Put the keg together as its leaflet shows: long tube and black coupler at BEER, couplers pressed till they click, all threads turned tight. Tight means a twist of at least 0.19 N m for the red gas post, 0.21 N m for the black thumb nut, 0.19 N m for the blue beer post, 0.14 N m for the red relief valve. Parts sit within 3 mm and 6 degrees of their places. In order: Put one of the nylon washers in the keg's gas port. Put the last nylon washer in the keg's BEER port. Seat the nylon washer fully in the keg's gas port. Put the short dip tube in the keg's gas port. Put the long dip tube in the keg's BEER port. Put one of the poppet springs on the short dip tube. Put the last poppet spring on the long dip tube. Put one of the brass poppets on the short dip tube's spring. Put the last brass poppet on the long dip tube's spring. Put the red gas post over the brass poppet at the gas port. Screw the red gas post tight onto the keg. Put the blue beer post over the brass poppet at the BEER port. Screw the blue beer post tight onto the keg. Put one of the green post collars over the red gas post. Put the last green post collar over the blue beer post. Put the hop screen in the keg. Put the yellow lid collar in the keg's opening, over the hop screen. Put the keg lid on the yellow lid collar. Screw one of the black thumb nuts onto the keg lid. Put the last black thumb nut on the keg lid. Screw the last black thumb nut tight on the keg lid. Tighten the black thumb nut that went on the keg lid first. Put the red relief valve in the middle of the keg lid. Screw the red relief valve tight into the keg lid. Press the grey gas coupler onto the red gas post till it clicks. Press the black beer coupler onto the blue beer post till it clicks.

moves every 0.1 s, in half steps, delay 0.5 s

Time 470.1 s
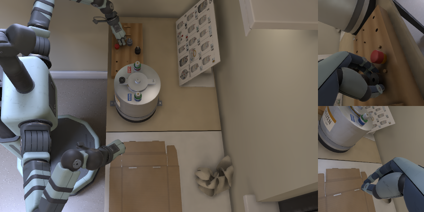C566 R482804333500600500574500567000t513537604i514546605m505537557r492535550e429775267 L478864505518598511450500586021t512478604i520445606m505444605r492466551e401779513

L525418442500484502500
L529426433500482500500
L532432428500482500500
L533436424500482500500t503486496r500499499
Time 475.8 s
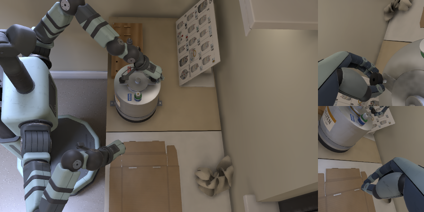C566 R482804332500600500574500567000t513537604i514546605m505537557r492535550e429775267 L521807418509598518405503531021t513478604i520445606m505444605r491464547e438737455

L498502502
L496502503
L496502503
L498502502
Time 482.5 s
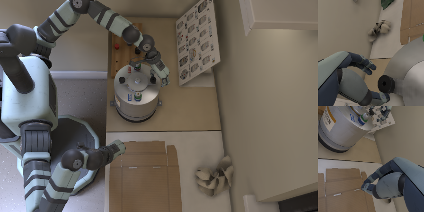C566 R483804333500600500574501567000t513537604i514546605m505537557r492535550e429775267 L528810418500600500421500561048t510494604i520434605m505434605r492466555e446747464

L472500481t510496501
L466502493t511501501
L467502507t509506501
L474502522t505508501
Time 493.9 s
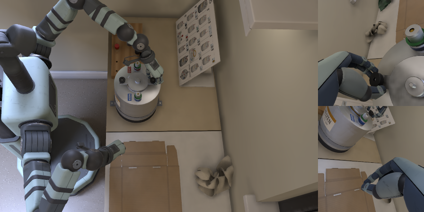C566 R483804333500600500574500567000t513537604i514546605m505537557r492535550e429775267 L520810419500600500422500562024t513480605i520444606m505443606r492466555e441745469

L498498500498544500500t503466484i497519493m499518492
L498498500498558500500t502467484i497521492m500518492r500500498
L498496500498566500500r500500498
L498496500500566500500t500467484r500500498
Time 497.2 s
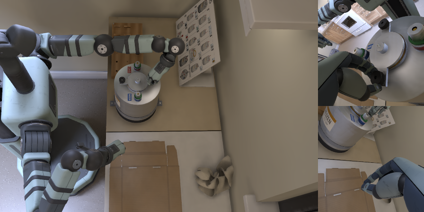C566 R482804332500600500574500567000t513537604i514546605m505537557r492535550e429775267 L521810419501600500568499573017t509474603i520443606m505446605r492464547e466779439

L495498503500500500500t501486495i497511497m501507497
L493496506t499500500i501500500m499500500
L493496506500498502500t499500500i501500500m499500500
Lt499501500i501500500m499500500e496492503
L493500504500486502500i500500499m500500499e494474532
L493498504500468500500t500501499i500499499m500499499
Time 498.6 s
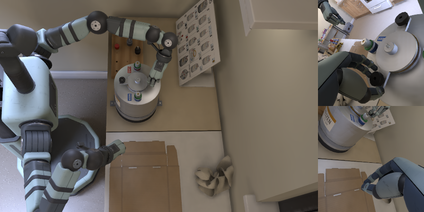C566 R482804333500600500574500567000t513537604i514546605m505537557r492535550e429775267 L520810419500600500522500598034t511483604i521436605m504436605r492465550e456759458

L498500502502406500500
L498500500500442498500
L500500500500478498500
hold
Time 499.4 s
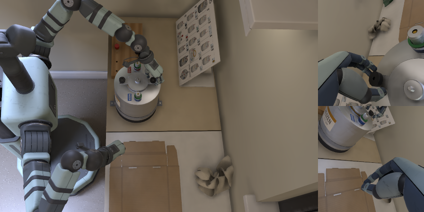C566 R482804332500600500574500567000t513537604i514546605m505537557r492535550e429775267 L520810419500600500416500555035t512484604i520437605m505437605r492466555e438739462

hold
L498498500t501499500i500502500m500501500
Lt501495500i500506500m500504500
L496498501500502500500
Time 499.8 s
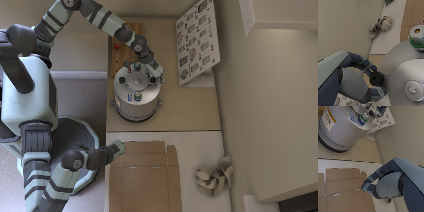C566 R482804333500600500574500567000t513537604i514546605m505537557r492535550e429775267 L520810419500600500416500555035t512484604i520437605m505437605r492466555e438739461

L496498501t500496500i500506500m500504500
L498498500500502500500t500496500i500506500m500504500
L498498502500504500500i500501500m500504500
L496498503500516500500t500499500m500505500
L496498503498528500500t500494498i499506498m500502499
L496498501498544500500t501481494i498513496m500508496r500500498
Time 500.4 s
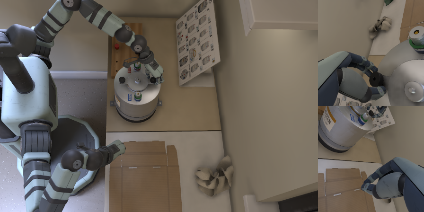C566 R482804332500600500574500567000t513537604i514546605m505537557r492535550e429775267 L520810419500600500417500555027t513480604i520442606m505441605r492466555e438739461

L496498501500558500500t502475491i498516495m500511495
L496498501500564500500t502475491i498516495m500511495r500500497
L496496499498566500500t501473489i497518494m500512495
L496496499498570500500t499471487i496519493m500514494r500500498
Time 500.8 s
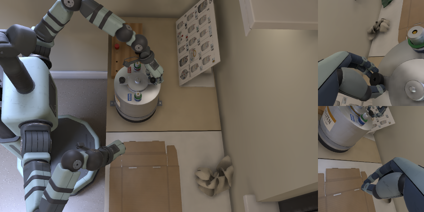C566 R483804332500600500574500567000t513537604i514546605m505537557r492535550e429775267 L520809418500600500422500562023t513479604i520443606m505443606r492466555e439740463

L498496500498572500500t498469485r500500498
L498496500498574500500t496470485m501513494r500500498
L498496502500574500500t493470486r500500498
L496496503500566500500
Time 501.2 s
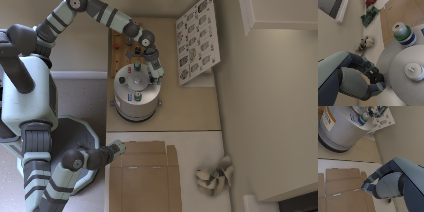C566 R483804333500600500574501567000t513537604i514546605m505537557r492535550e429775267 L521810419500600500454500589018t517476604i521446605m504445604r492466553e445746464

L495494503500552500500t487471486i499520492r500500498
L495496503500530502500
L495496503500512502500t485472485r500499498
L495498503500496498500
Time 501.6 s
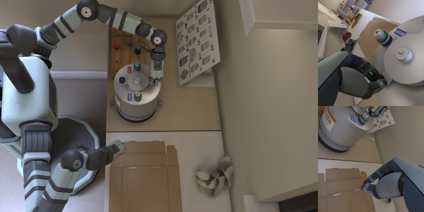C566 R483804333500600500574500567000t513537604i514546605m505537557r492535550e429775267 L521810418500600500507500600015t523474603i518446605m503448604r492466550e455757459

Lt483471485i498519492
hold
Li498518493r500499499
hold
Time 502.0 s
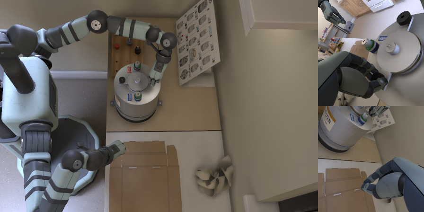C566 R483804332500600500574500567000t513537604i514546605m505537557r492535550e429775267 L521810418500600500537500593015t524474603i519446605m504448604r492466549e459764455

hold
Lt493480492i497511496m501509496
Lt498496499i498501500m501503499
L500498498500500500500t501501500i499498500m500501500
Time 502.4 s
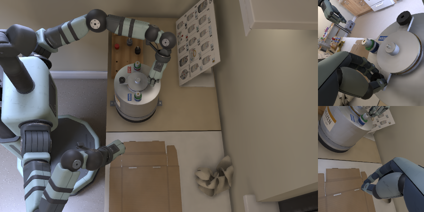C566 R482804333500600500574500567000t513537604i514546605m505537557r492535550e429775267 L520810419501600499534500594016t522474603i520446605m504447604r492465547e459763456

Lt500501500m500500499
L498500500500498500500t499501500i499499500m500499500
Lt499501500i500499500
L496498503500498500500t499503500i500496500m500496500
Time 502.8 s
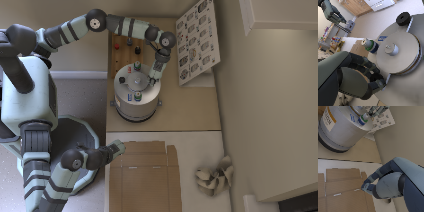C566 R482804333500600500574500567000t513537604i514546605m505537557r492535550e429775267 L520810419501600499534500594015t520474603i522447605m504445604r492464547e459763456

L496496501500498500500t495508500i500492499m500492500r500501504
L498486500t492512501i499490500m501489501r500502505
L494472501500498500500t493512501i499490500m501488501r500502505
L476468503502490500500t495509500i499492500m501491500r500501505
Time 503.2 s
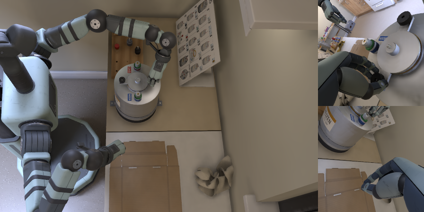C566 R483804333500600500574500567000t513537604i514546605m505537557r492535550e429775267 L520810419501600499534500594020t522477604i521444605m504445604r492464547e459763456

L458472503502478500500m501495500r500500504
L445480501500458500500m500499500
L443490502500440500500
L445494501500432500500e418434539
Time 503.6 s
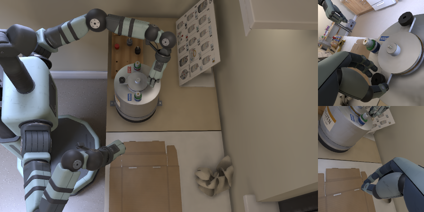C566 R483804332500600500574500567000t513537604i514546605m505537557r492535550e429775267 L521808418501600499533500595038t517486604i521435605m504436605r492466550e458761456

L449496500500432500500e422452539
L453498500500434500500e427462531
L453498501500432500500e431464520
L453496501502432500500e433466510
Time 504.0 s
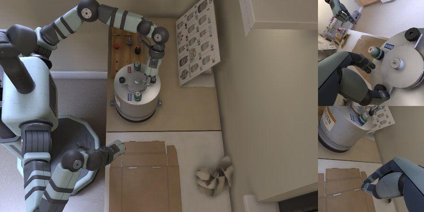C566 R482804333500600500574500567000t513537604i514546605m505537557r492535550e429775267 L512803418501600500510500600050t513492604i520429605m505429605r492466555e444745463

L451496500502432500500e434468499
L447498501500434500500e439472492
L445502501500440500500e451482500
L457512501502462500500e480500514
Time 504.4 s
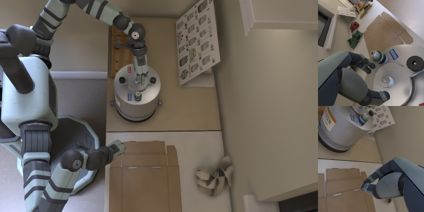C566 R482804333500600500574500567000t513537604i514546605m505537557r492535550e429775267 L502802418500600500459500591050t513492604i520429605m505430605r492466555e427736470

L474520501e504510522
L488518502500498500500
hold
hold
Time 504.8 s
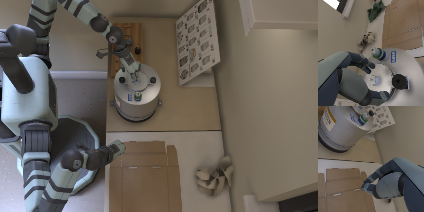C566 R482804333500600500574500567000t513537604i514546605m505537557r492535550e429775267 L493801418500600500424500565050t513492604i520429605m505430605r492466555e416731470

hold
hold
hold
hold
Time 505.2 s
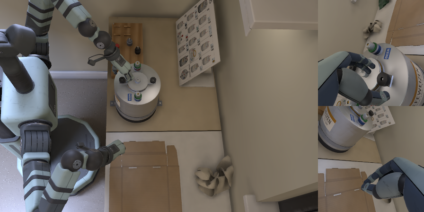C566 R483804333500600500574501567000t513537604i514546605m505537557r492535550e429775267 L487805418500600500414500551050t513492604i520429605m505430605r492466555e414731473

hold
L498506498t499497500i500502500m500502500
L498514498t499494500i500506500m500505500e518510509
L500518498e521514512
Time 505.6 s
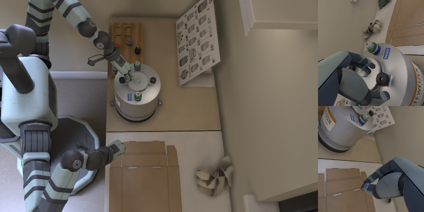C566 R482804332500600500574500567000t513537604i514546605m505537557r492535550e429775267 L486804417500600500414500551050t513492604i520429605m505430605r492466555e414731473

L500516500t500495500i500505500m500505500e518512509
L498512498t500496500i500505500m500505500
L498508498t500496500i500505500m500505500
L496504499500502500500t500496500i500505500m500505500
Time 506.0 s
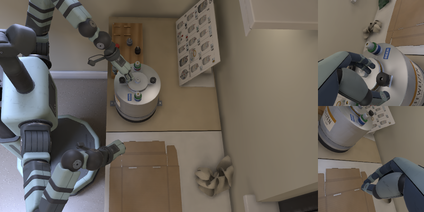C566 R482804333500600500574500567000t513537604i514546605m505537557r492535550e429775267 L486806417500600500414500551048t513491604i520430605m505430605r492466555e416732474

Li500504500m500505500
L498500502500502500500t500497500i500504500m500505500
Lt500497500i500504500m500505500
L498498502500502500500t500496500i500504500m500505500
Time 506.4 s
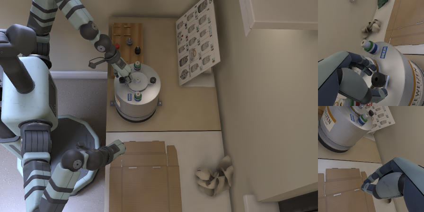C566 R483804333500600500574501567000t513537604i514546605m505537557r492535550e429775267 L487809417500600500414500551037t513486604i520436605m505436605r492466555e418734475

L496498503500504500500i500504500m501500500
L496498501498516500500t500496500i500499500
L496500501498530500500t501489497i499506498m500507497
L496498501500546500500t502476492i498513496m499514494r500500498
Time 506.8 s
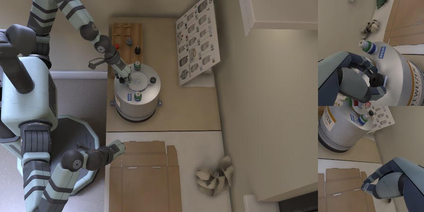C566 R482804333500600500574500567000t513537604i514546605m505537557r492535550e429775267 L487809416500600500415500552027t513481604i520442605m505443605r492466555e419734475

L498498500500558500500t504467485i497519493m499519491
L498498500498564500500t501475490i498514495m500515493r500500497
L496496501498566500500t499478492i499511496m500513495
L496496501498568500500m500512495r500500498
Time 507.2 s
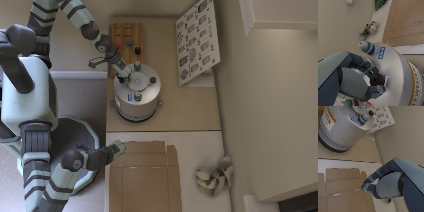C566 R483804332500600500574500567000t513537604i514546605m505537557r492535550e429775267 L487809416500600500418500557023t513479604i520444606m505443606r492466555e419735476

L496496499498572500500t497475490i498513496m499514494r500500498
L496496499500574500500t498472488i497513495m500515493r500500498
L498496500500574500500t498469485i497515494m500516492r500500498
L498496500498574500500r500500498
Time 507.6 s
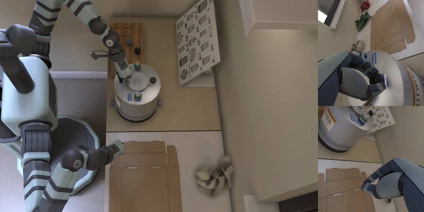C566 R483804333500600500574500567000t513537604i514546605m505537557r492535550e429775267 L487810416500600500446500584018t516477604i519446605m505446605r492466553e422739481

L498496500498574500500r500499498
L498496500500576500500t496469485
L498496500500574500500
L498494500500574500500
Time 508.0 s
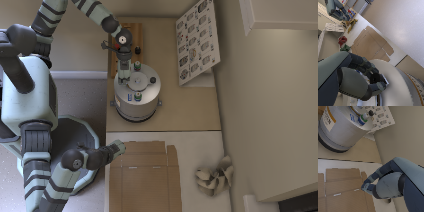C566 R483804333500600500574500567000t513537604i514546605m505537557r492535550e429775267 L487810417500600500503500600018t517477604i519447605m505446605r492466550e432742476

L500494500500574500500r500499499
L500494500500574500500
L500494500500574500500t495470485
L500494502500574500500
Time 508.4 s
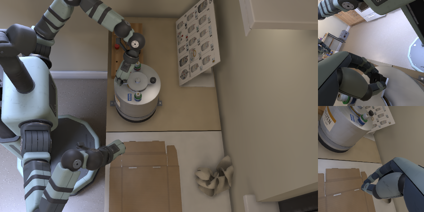C566 R483804333500600500574500567000t513537604i514546605m505537557r492535550e429775267 L487810417500600500550500587018t517476604i519446605m506446605r492466548e438742468

L498494502500572500500t494470486r499499500
L498494502500564500500
L498494502500552500500
L498494500500530500500
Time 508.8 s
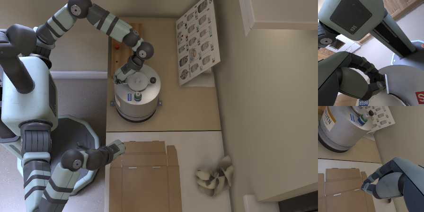C566 R482804333500600500574500567000t513537604i514546605m505537557r492535550e429775267 L487810416500600500588500547018t517476604i519446605m506446605r492465547e445743454

Lt494471486
hold
hold
L496498501500500500500
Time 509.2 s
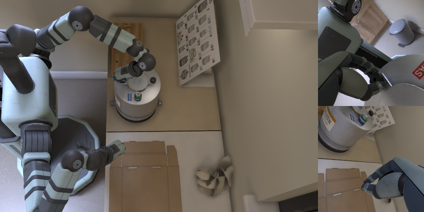C566 R483804332500600500574500567000t513537604i514546605m505537557r492535550e429775267 L487810416500600500600500496018t516476604i519446605m506445605r491464547e447743441

hold
L498498500t493471486i499515495m498517492
hold
L496498501
